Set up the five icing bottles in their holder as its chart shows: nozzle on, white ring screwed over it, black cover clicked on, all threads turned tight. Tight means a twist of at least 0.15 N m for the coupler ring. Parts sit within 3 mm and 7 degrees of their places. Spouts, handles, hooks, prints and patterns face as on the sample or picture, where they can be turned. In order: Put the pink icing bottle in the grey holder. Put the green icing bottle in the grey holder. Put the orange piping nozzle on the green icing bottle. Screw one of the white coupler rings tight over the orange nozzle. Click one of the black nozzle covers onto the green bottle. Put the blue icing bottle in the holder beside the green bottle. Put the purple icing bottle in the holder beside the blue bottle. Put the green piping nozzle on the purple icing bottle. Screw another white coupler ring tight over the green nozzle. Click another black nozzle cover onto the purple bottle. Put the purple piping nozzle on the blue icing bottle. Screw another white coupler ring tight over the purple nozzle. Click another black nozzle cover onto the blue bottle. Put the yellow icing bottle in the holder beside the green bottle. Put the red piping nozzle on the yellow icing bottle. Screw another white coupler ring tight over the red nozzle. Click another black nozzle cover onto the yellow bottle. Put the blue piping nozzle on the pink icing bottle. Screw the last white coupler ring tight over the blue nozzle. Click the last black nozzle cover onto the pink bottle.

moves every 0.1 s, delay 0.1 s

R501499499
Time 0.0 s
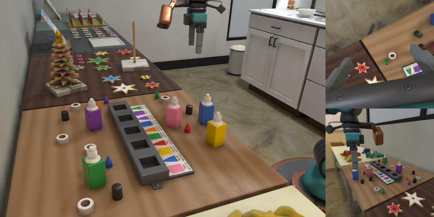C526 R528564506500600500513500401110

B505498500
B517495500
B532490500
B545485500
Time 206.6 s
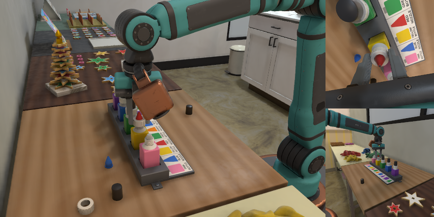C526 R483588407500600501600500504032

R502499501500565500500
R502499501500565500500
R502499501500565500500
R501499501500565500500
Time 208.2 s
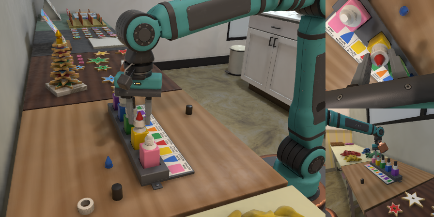C526 R484588407500600500401500514032

R501499501500558500500
R501499501500546500500
R501499501500514500500
R501499501500482500515
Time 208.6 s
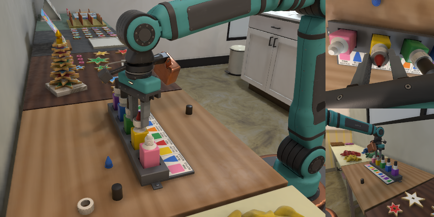C526 R484588407500600500436500577032

R501499501500454500500
R501499501500441500500
R501499500500436500500
R501499500500435500500
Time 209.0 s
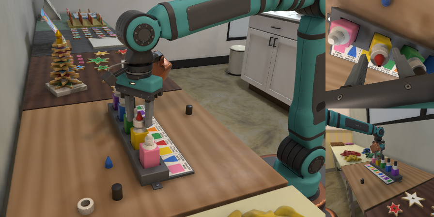C526 R484588407500600499411500545047

R501499501500435501500
R500498501500435501500
R501498501500435501500
R501498501500435500500
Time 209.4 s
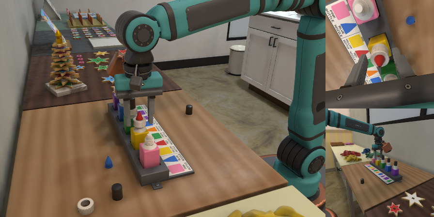C526 R484588407500600500411500455047

R501499501500436500500
R501499501500436500500
R501499501499435501500
R501498501499435500500
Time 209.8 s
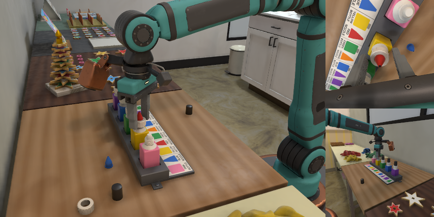C526 R484588407501600501473501404047

R501498501499435500500
R500499501500435500500
R501499501500435500500
R501498501499436500500
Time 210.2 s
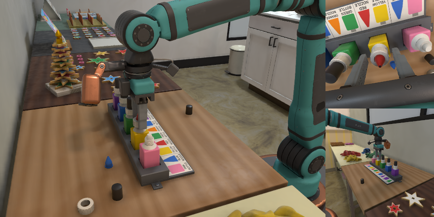C526 R484588407500600500544500410047

R501498501499436500500
R500499501499435500500
R501499501500435500500
R501499500500435500500
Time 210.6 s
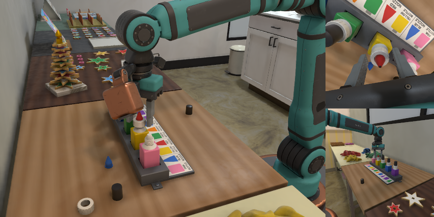C526 R484588407500600500596500472047

R501498500500435500500
R500499501500435500500
R500499501500435500500
R501499501500435500500
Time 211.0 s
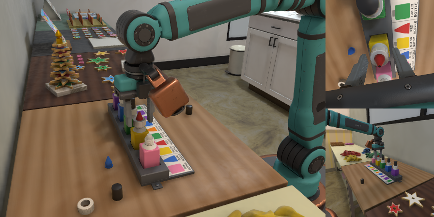C526 R484588407500600500585500553047

R501498501501435500500
R501498501501437500500
R501499500501443500500
R501499500500452499500
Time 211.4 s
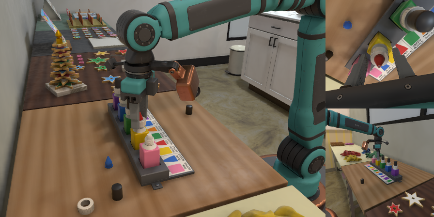C526 R484588407499600500518500598047

R501499501500470500500
R501499501500486500500
hold
hold
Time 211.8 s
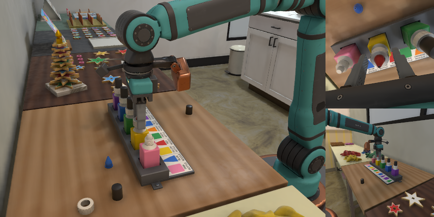C526 R484588407500600500474500596047

hold
R500498501500517500475
R501498501500534500500
R501499501500550500500
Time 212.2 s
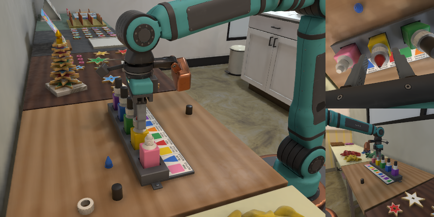C526 R484588407500600500478500598039

R501499501500558500500
R501499501500563500500
R501499501500565500500
R501499501500565500500
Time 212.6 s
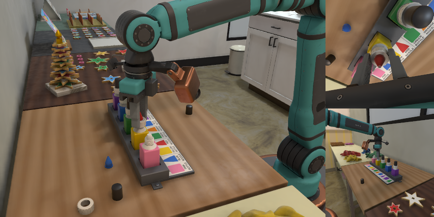C526 R484588407500600500546500589032

R501499501500565500500
R501499501500565500500
R501499501500565500500
R501499501500565500500
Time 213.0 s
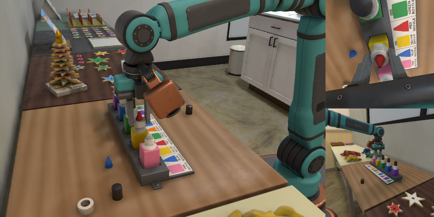C526 R483588407500600501599500515032

R501499501500565500500
R501499501500565501500
R501499501500565501500
R501499501500565501500
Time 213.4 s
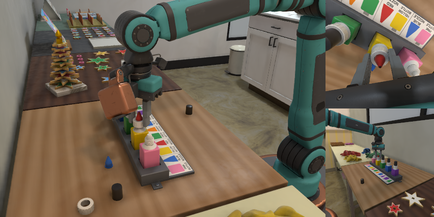C526 R483588407501600500584500445032

R501499501500565500500
R501499501500565500500
R501499500500565500500
R501499500500565500500
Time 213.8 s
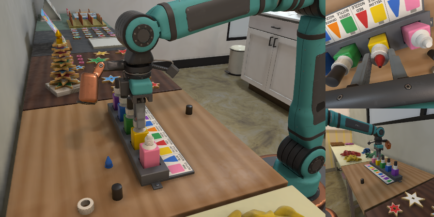C526 R483588407500600500516500401032

R501499500500565500500
R501499501500565500500
R501499501500564500500
R501499501500564500500
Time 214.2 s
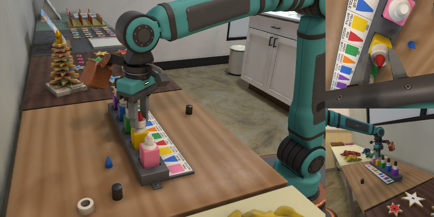C526 R484589407500600500437500422032

R501499500500565500500
R501499500500565500500
R501499500500565500500
R501499501500565500500
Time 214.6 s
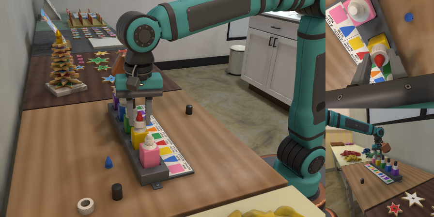C526 R484589407500600500400500493032

R501499501500564500500
R500499501500558499500
R500499501500545499500
R501499501500514500500
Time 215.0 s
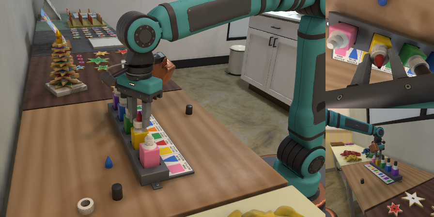C526 R484589407499600500426499568032

R501499501500482500515
R501499501500455500500
R500499501500442500500
R501499500500436500500
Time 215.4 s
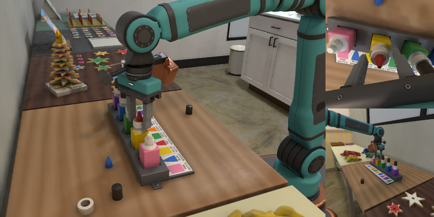C526 R484589407500600500422500562047

R501498500500435500500
R501499500500435500500
R501499501499435500500
R501499501499435501500
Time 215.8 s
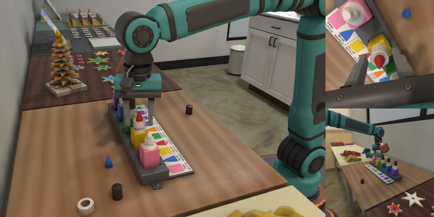C526 R483589407501600500401501485047

R501498501499435501500
R501498501500435501500
R501498501500435500500
R501499501500435500500
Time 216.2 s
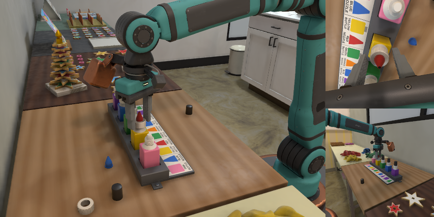C526 R484589407500600500445500416047

R501499501500435500500
R501499501499435500500
R501498501499435500500
R501498501499436500500
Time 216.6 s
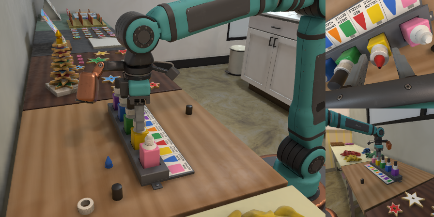C526 R484589407500600501525500403047

R501498501500436500500
R501499501500435500500
R500499501500435500500
R500499501500435500500
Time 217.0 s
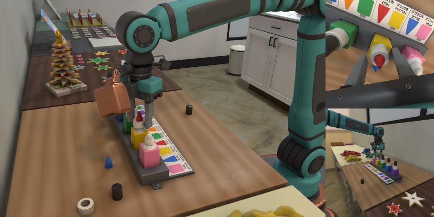C526 R484589407500600501588500453047

R501499501500435500500
R501499501500435499500
R501499501500435499500
R500499501500436499500
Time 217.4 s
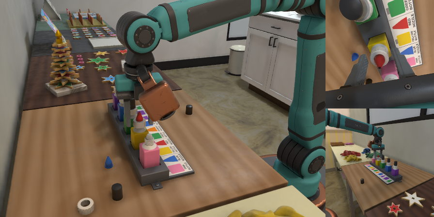C526 R484589407499600500594500534047

R501498501500435500500
R501498500500435500500
R501498500500436500500
R501499500500443500500
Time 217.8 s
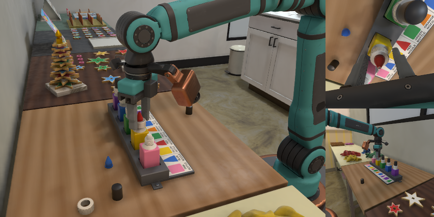C526 R484589407500600500538500593047

R501499501500452500500
R501499501500470500500
hold
hold
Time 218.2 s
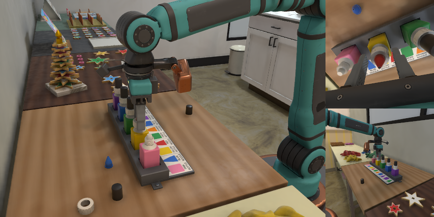C526 R484589407500600500476500597047

hold
R501498501500511500475
R501499501500524500500
R501499501500541500500
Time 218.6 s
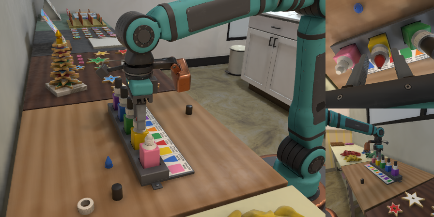C526 R484589407500600500477500597032

R501499501500553500500
R501499501500561500500
R501499501500563500500
R501499501500564500500
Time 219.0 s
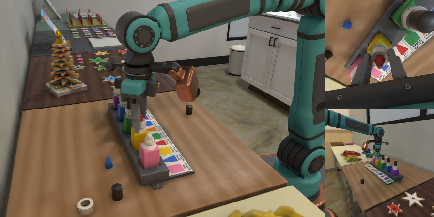C526 R484589407500600500537500593032

R501499501500565500500
R501499501500565500500
R501499501500565500500
R501499501500565500500
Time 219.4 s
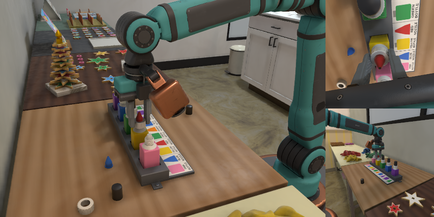C526 R483589407500600500593500535032

R501499501500565500500
R501499501500565500500
R501499501500565500500
R502499501500565500500
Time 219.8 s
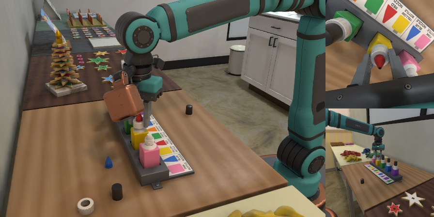C526 R483589407500600501589500455032

R502499501500565500500
R502499501500565500500
R501499500500565500500
R501499500500565500500
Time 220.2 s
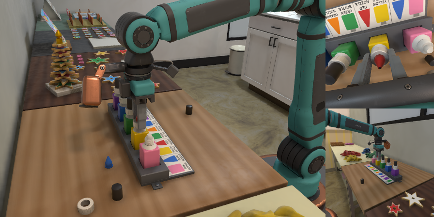C526 R484589407500600500526500404032

R501499500500565500500
R501499500500565500500
R501499501500565500500
R501499501500565500500
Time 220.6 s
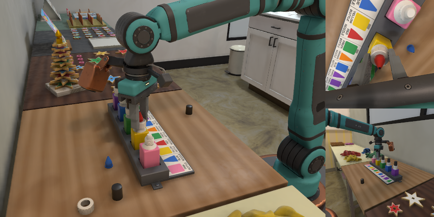C526 R484589407500600500446500416032

R501499501500565500500
R501499500500564500500
R500499500500561500500
R501499501500553500500
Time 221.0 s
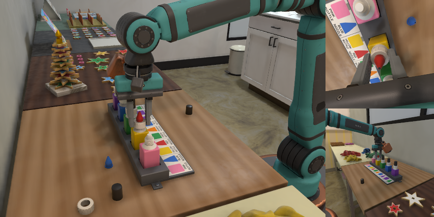C526 R484589407500600499402500481033

R501499501500540500500
R501499501500523500500
hold
hold
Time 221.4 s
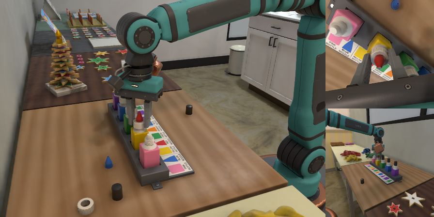C526 R484589407499600500406500533033

R501499501500503500500
hold
hold
R501499501500502500515
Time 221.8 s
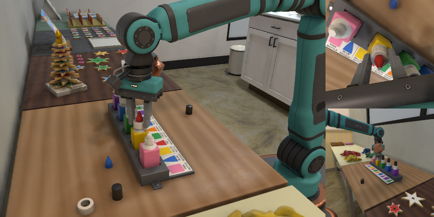C526 R484589407500600500407500536032

hold
hold
hold
hold
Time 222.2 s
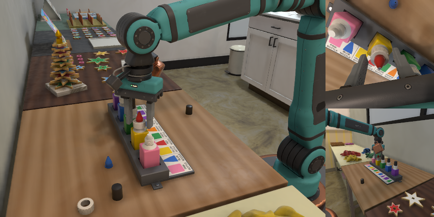C526 R484589407500600500407500537047

hold
R501493501500498500500
R501488501500495500500
R503483504500491500500
R505484508500489500500
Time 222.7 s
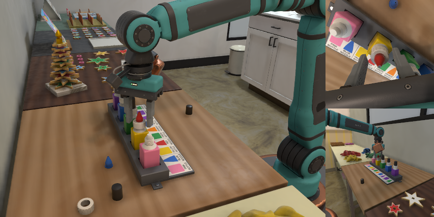C526 R484588407500600500406500535047

R512489519500486500500
R519497530500484500492
R528504542500481500500
R532508550500480500500
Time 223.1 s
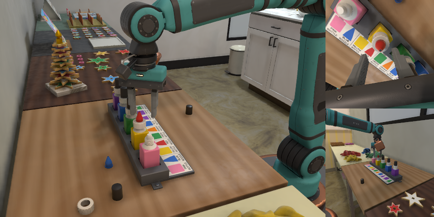C526 R487584412500600500402500519039

R535511554500479500500
R535512555500479500500
R535514554500478500500
R535514554501478500500
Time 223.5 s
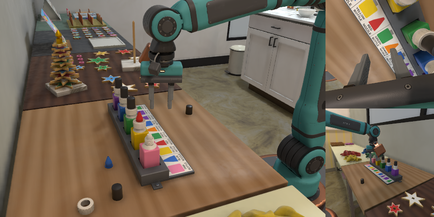C526 R500589434500600499401500489039

R535515554501478500500
R534515553501479500500
R532516550500480500500
R529516545500482501500
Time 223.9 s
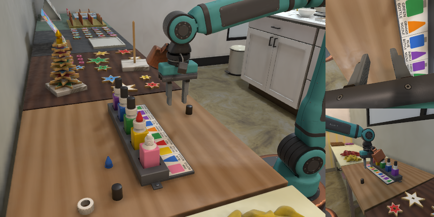C526 R511594451500600499406500465039

R525514538501484501500
R520512530501486500500
R513509520501489500500
R508507512501493500500
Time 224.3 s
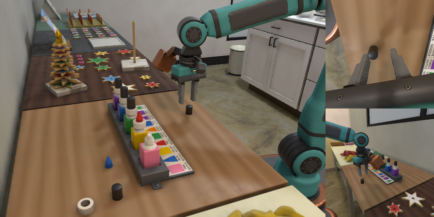C526 R520600466500600499416499445039

R504503505501496500500
hold
hold
R501499500
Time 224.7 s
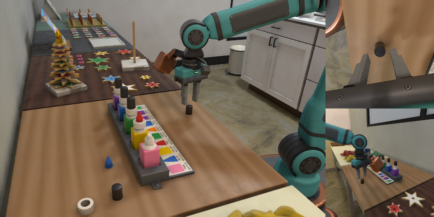C526 R522602469500600500420500440039

hold
R501500500
R501504500
R501509500
R501515500
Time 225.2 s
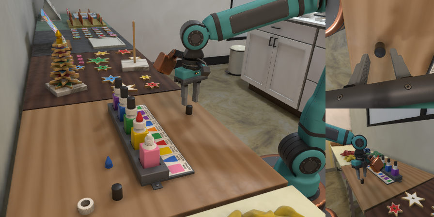C526 R522603469500600500420500440039

R500518500
R500516500
R501511500
R501505500
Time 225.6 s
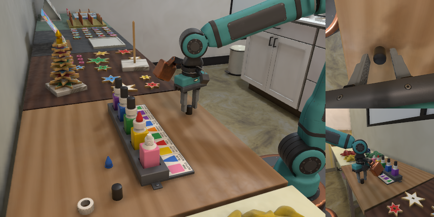C526 R522609469500600500420500440039

hold
hold
R501499500500500500473
hold
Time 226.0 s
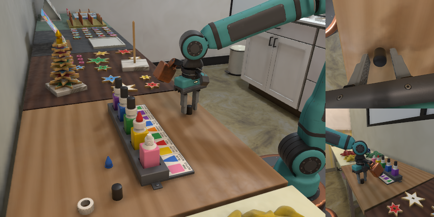C526 R522610469500600500420500440037

hold
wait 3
R500496500500497500500
R500492500500493500500
R500484498500487501500
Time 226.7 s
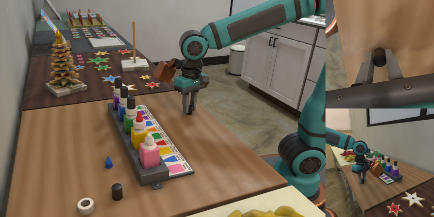C526 R522610469500600500421500439023

R498478495500483501500
R494473488500480500500
R488471481500479500500
R483470473499478500500
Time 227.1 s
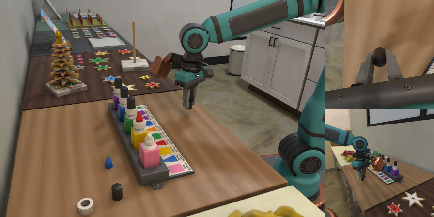C526 R521603468500600500434500425023

R481470468499477500500
R479473465499477500500
R478475464500477500500
R477478463500477500500
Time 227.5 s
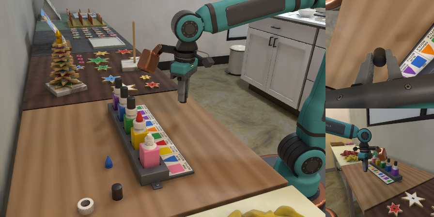C526 R514593457500600500459500409023

R477478462499477500500
R477480462499477500500
R477480462499478500500
R477482462500478500500
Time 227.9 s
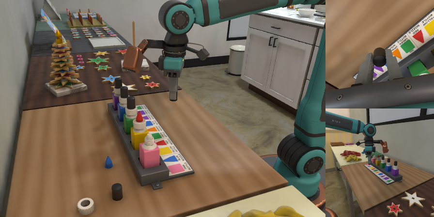C526 R504584441500600500491500400023

R476483461499477500500
R476485461499477500500
R476486461499477500500
R477487462500478500500
